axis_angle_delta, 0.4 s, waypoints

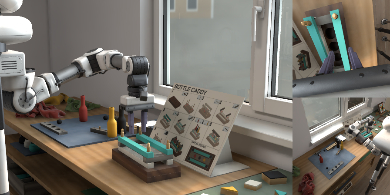R 551 -327 153, 0 0 -100, -100 9 0, 37. Base. Camera -248 -1573 538, 55 82 -18, 83 -56 0

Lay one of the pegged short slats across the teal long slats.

position: 2.9 14.5 2.0; rotation: 0.07 -0.03 1.00 5.6
base: 0.0 0.0 0.0
